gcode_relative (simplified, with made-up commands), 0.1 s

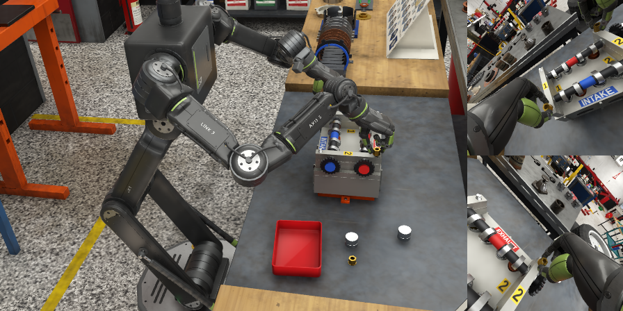R 596 -107 170, 1 0 -100, 97 26 1, 4, tips 15 34 124, 15 64 125, 7 44 74, -10 40 66, -21 39 59. L 449 107 176, 0 0 -100, -99 -10 0, 5, tips 15 -33 124, 16 -60 125, 6 -45 63, -10 -41 56, -22 -41 51. Base. Camera 559 -1371 1026, -23 79 -57, 97 22 -7

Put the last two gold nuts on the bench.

T1 G91 G1 X-0.2 Y-0.1 Z-0.5 A0.1 B-0.3 C-0.5 S0.0
T1 M100 (thumb) 3.8 16.1 -16.8
T1 M100 (index) 5.0 -15.1 -16.9
T2 G91 G1 X0.0 Y0.0 Z0.0 A0.0 B0.0 C0.0 S0.0
